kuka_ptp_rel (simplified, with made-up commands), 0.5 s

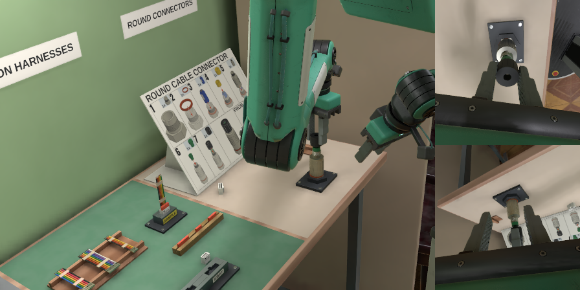R joints -8 28 -79 119 -36 -85 81, 209 -58 955, 56 0 -83, 0 100 0, 45. L joints 10 1 -52 91 8 -96 150, 380 -56 928, 0 0 -100, -99 -12 0, 29. Torso joints 945. Base. Camera -498 709 1528, 78 -43 -46, -52 -85 -9

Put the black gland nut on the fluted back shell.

R: PTP_REL {A1 -0.03, A2 0.04, A3 -0.02, A4 0.06, A5 -0.06, A6 -0.02, A7 0.02}
L: PTP_REL {A1 0.26, A2 -0.37, A3 0.06, A4 -1.11, A5 0.31, A6 0.45, A7 -0.21}
L: GRIP(20.6)
